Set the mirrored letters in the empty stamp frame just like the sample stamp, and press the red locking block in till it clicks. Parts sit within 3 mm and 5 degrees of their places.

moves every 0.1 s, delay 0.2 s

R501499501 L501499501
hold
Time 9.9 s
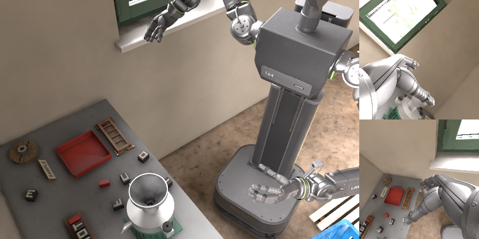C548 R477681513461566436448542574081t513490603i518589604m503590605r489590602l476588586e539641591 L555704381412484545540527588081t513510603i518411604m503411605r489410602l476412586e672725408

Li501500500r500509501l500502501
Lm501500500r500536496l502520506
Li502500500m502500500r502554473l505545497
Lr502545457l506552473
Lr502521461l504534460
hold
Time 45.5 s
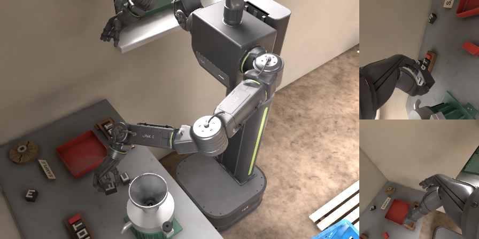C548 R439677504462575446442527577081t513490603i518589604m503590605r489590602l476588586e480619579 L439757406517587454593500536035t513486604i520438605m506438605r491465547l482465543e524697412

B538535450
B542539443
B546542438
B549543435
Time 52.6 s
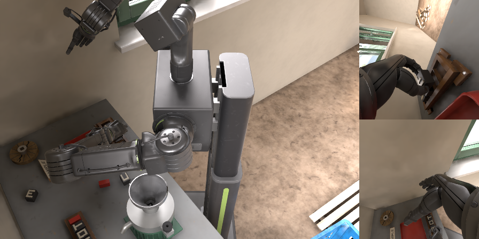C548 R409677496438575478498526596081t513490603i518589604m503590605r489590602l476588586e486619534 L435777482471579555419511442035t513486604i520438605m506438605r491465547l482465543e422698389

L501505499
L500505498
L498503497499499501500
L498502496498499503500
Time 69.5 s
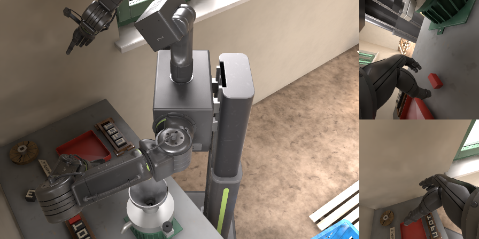C548 R409677496438575478498526596081t513490603i518589604m503590605r489590602l476588586e486619534 L429776428490594533404500473057t513496605i520426606m506426605r492466556l482467550e429688356

L500518500i500504500
L500512500t500496500i500504500m500505500
L501507500t500496500i500505500m500505500
L501503500t500496500m500505500
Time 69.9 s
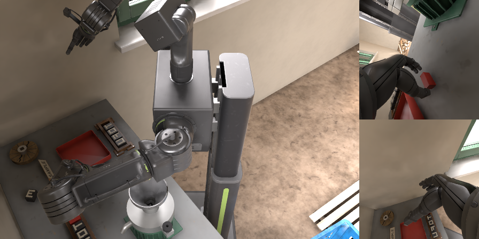C548 R409677496438575478498526596081t513490603i518589604m503590605r489590602l476588586e486619534 L428783428491594533404500473050t513492605i520429606m506430605r492466556l482467550e428693358

Lt500496500i500505500m500505500
Lt500496500i500505500m500505500
Lt500496500i500505500m500505500
Lt500501500i500506500m500499500
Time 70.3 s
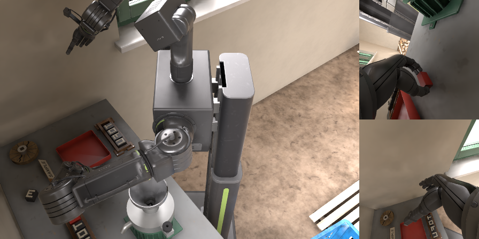C548 R409677496438575478498526596081t513490603i518589604m503590605r489590602l476588586e486619534 L428785428490594533404500473040t513488605i520434606m505436605r492466556l482467550e428694358

Lt500497500i500502500m500501500
Lt500489499i500504499m500504499r500500498l500500499
Lt501481496i499506498m499508497l501500498
Lt502480496i499508498m499509497r500500497
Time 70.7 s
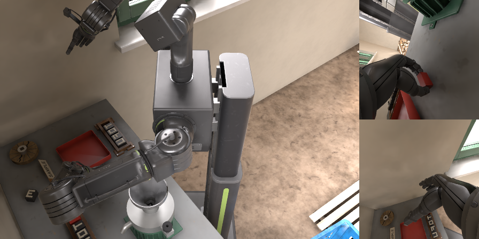C548 R409677496438575478498526596081t513490603i518589604m503590605r489590602l476588586e486619534 L429785428490594533404500473038t513489605i520438606m506437605r492466556l482467550e428694358

Lt502480496i499510498m500510497l501499498
Lt501481496i499511498r500500498l501500498
Lr500500498
L501497500r500500498l500500498
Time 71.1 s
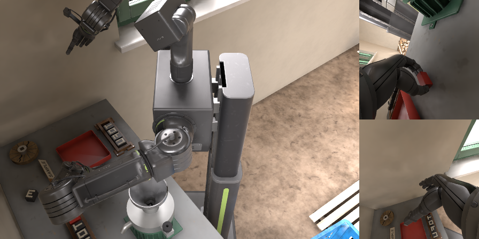C548 R409677496438575478498526596081t513490603i518589604m503590605r489590602l476588586e486619534 L428785428490594533404500473035t513486604i520438605m505438605r492466553l483467548e428694358

L501493500
L500483504501499500500i499510498r500500498l500500498
L499471512502497500500
L498466527504495500500
